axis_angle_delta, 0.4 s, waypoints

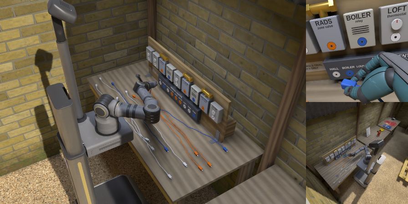R 475 241 154, 24 78 -58, 95 -30 -1, 3, tips 14 27 105, 13 49 106, 5 37 54. Base. Camera -296 -1196 1318, 37 68 -63, 87 -49 -1

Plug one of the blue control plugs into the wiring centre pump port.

position: 1.3 -10.0 0.0; rotation: -0.04 0.01 -1.00 19.1; gripper: 0.0; thumb: 0.1 1.2 -0.4; index: 0.2 -1.2 -0.4; middle: 0.0 0.1 -0.1
base: 0.0 0.0 0.0
